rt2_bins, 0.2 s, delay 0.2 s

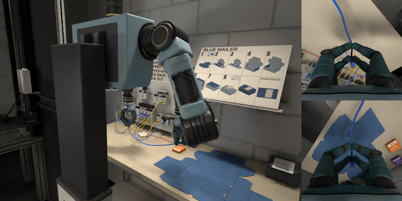R 280 -172 159, 0 -1 -100, 71 70 -1, 0, tips 19 -8 131, 19 7 130, -19 8 130, -19 -8 131. L 303 197 155, 2 2 -100, -59 81 0, 0, tips 19 7 129, 19 -7 129, -19 -8 129, -19 7 129. Base. Camera -422 -581 520, 75 63 -21, 65 -76 2

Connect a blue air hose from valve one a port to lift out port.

0 141 172 130 128 128 160 255 128 128 128 128 128 128 128 128 128 128 128 128 150 174 129 129 127 86 255 128 128 128 128 128 128 128 128 128 128 128 128 128 128 128
